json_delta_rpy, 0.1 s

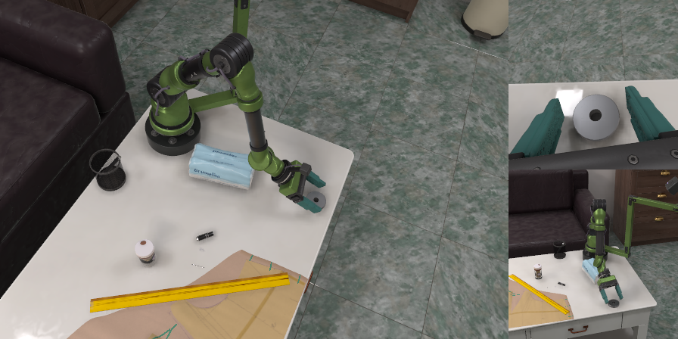R 369 323 36, 47 68 -57, 82 -57 0, 76. Camera 818 -145 1091, -47 26 -84, 36 93 8

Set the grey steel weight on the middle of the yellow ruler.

{"arm": {"position": {"x": 0.1, "y": -0.1, "z": -3.2}}}
